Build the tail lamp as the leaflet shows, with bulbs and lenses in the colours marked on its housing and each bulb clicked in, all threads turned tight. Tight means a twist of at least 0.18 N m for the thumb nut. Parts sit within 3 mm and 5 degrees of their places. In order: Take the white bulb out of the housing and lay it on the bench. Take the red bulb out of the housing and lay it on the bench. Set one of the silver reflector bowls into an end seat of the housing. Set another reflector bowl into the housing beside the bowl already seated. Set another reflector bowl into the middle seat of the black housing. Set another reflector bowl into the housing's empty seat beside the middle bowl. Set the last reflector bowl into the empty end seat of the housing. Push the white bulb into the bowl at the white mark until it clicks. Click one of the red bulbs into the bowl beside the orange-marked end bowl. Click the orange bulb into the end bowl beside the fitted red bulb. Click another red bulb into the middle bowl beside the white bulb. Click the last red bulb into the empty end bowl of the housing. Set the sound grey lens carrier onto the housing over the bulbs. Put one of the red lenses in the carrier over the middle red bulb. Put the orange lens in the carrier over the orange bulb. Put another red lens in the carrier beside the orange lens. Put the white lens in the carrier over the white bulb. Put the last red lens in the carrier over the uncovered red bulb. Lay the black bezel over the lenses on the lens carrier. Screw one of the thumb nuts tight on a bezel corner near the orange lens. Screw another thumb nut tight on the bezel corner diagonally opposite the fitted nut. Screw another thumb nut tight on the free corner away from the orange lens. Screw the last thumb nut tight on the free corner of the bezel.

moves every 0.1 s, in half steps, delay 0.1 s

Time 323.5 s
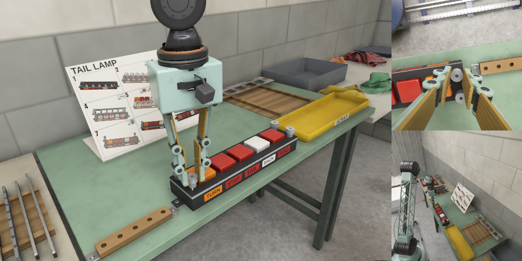C528 R493588367500600500407500463025e581425371

R500510500
R500510500
hold
hold
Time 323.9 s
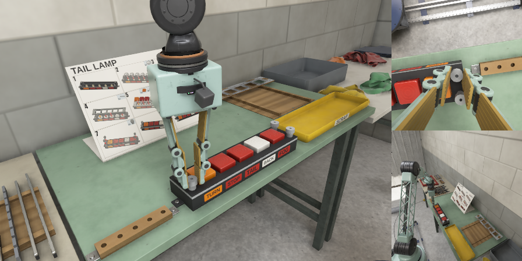C528 R493590367500600500407500463025e580426371

R503504500500500500510
R503504500500500500503
R506504491
R511506474
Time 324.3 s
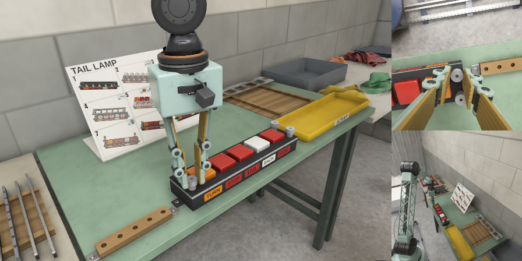C528 R493590367500600500407500463028e581426371

R514504472
R513502488
R503500518
R490500553
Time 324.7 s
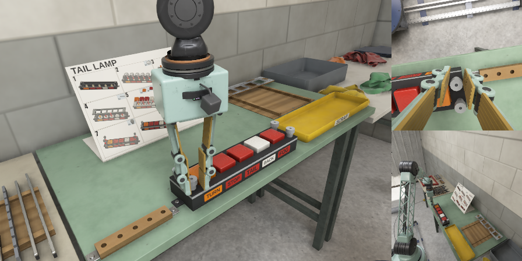C528 R494591365499600500407499462029e582425369

R479500561
R477500535
R492498489
R509498448
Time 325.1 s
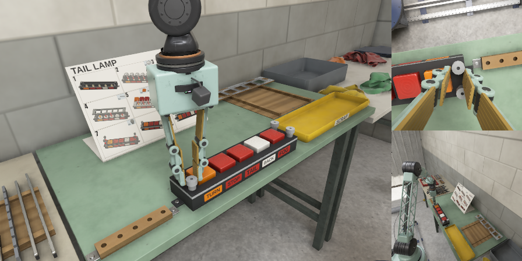C528 R491591371500600499407500463029e579427373

R523498440
R525498466
R511498514
R491500554
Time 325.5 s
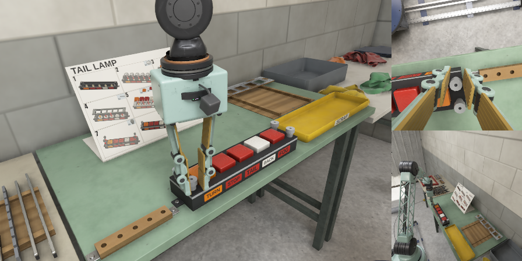C528 R495591364499600501407500463029e582425369

R479500561
R477500535
R490500487
R509500448
